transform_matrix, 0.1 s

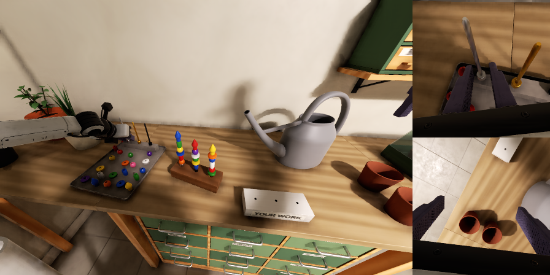R 392 -386 328, 0 0 -100, 94 34 0, 128. L 665 447 53, 69 17 -71, 23 -97 0, 28. Base. Head 6 35. Camera 158 9 443, 81 9 -57, 10 -99 0
right matrix: -0.338 0.941 0.001 0.392 0.941 0.338 -0.002 -0.386 -0.002 0.000 -1.000 0.328; gripper: 0.128
left matrix: 0.688 0.235 0.687 0.665 0.166 -0.972 0.166 0.447 0.707 0.000 -0.708 0.053; gripper: 0.028
base: 0.000 0.000 0.000
head: 0.104 0.611

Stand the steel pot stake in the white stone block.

right matrix: -0.338 0.941 0.000 0.392 0.941 0.338 -0.001 -0.387 -0.001 0.000 -1.000 0.327
left matrix: 0.687 0.234 0.688 0.664 0.165 -0.972 0.166 0.447 0.707 -0.001 -0.707 0.053; gripper: 0.000
